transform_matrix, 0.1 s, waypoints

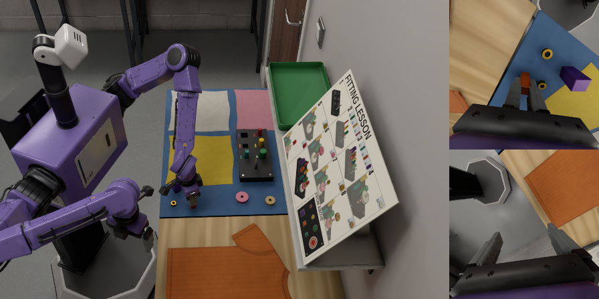R 390 -230 251, -1 0 -100, 100 0 -1, 94. L 417 86 44, 8 7 -99, -70 71 0, 18. Base. Camera 851 -734 1367, -24 61 -75, 93 38 2
right matrix: 0.001 1.000 -0.007 0.390 1.000 -0.001 -0.001 -0.230 -0.001 -0.007 -1.000 0.251; gripper: 0.094
left matrix: -0.705 -0.704 0.079 0.417 -0.701 0.710 0.073 0.086 -0.107 -0.004 -0.994 0.044; gripper: 0.018
base: 0.000 0.000 0.000

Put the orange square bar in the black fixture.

left matrix: -0.706 -0.704 0.079 0.417 -0.700 0.710 0.072 0.086 -0.107 -0.004 -0.994 0.044; gripper: 0.000
